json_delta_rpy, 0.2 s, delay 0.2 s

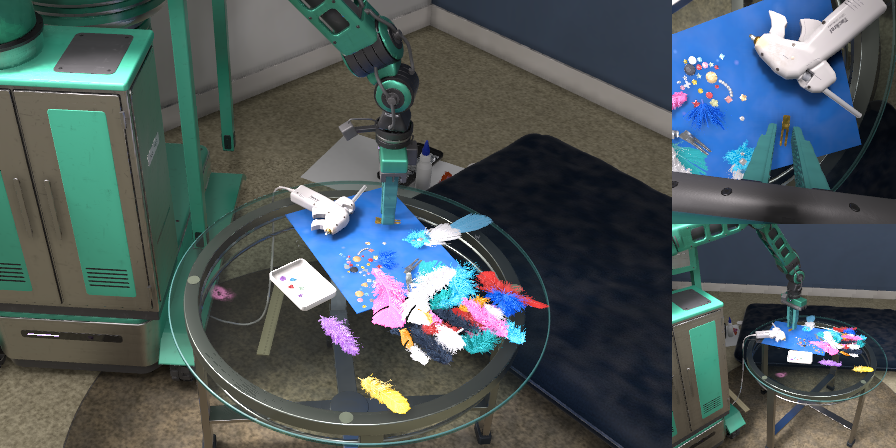R 265 648 25, 0 0 -100, -100 -7 0, 22. Camera 1596 608 1048, -78 -4 -62, -6 100 2

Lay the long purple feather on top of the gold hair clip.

{"arm": {"position": {"x": 41.2, "y": -9.5, "z": 11.8}, "rotation": {"roll": 0.2, "pitch": 0.0, "yaw": -7.8}, "grip": 0.27}}
